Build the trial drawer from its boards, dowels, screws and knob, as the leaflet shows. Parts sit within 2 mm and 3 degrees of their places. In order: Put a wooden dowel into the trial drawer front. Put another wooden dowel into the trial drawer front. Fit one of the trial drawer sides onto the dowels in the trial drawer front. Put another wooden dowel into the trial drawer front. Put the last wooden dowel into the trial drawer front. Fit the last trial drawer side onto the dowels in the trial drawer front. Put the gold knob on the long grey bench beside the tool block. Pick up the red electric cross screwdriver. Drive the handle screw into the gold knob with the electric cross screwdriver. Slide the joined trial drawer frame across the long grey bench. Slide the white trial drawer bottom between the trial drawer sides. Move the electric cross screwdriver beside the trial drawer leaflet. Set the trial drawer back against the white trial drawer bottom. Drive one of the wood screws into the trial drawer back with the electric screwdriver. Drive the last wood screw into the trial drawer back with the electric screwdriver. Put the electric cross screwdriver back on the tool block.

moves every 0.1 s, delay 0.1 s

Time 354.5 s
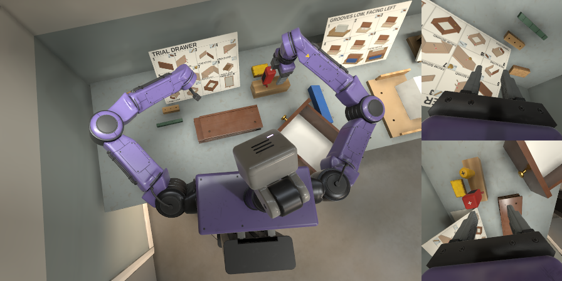C576 R569724378501600501524501403066e630687324 L463744377479593532417500444044e422665301

hold
hold
hold
hold
hold
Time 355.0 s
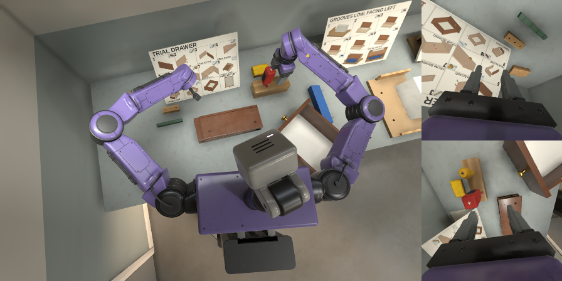C576 R569724378501600501524501403066e630687323 L463744377479592532417500444044e422665301

hold
hold
hold
hold
hold
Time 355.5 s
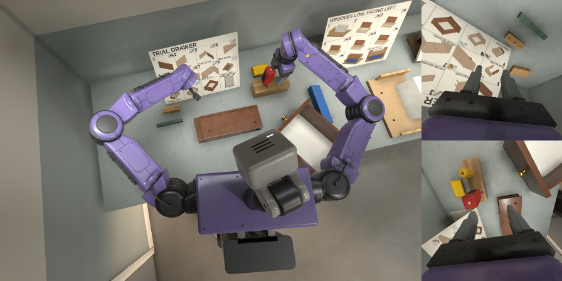C576 R569724378501600501524501403066e630687323 L463744377479593532417500444044e422665301

done
